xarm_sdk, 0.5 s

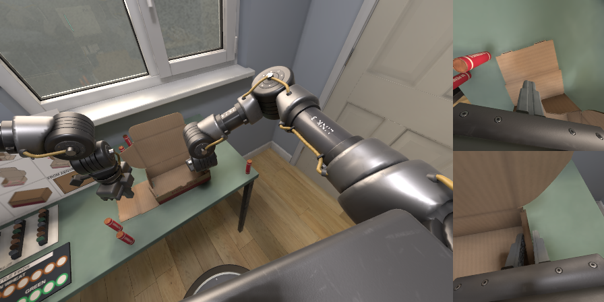R 587 -59 832, 64 1 -77, 21 -96 16, 16. L 487 210 861, 4 1 -100, 96 -28 3, 0. Base. Camera 119 -24 1386, 64 -22 -74, -32 -95 0
right.set_servo_cartesian([586.9, -58.7, 832.5, 167.9, -38.2, 19.9])
right.set_gripper_position(124)
left.set_servo_cartesian([486.9, 210.1, 861.4, 178.2, -1.1, 73.6])
left.set_gripper_position(0)
base.move(0.0, 0.0, 0.0)

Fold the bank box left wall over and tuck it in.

right.set_servo_cartesian([591.2, -61.5, 815.7, 166.4, -39.3, 20.6])
right.set_gripper_position(93)
left.set_servo_cartesian([476.1, 278.8, 829.1, 181.4, -0.7, 18.9])
base.move(0.2, 0.0, 0.0)
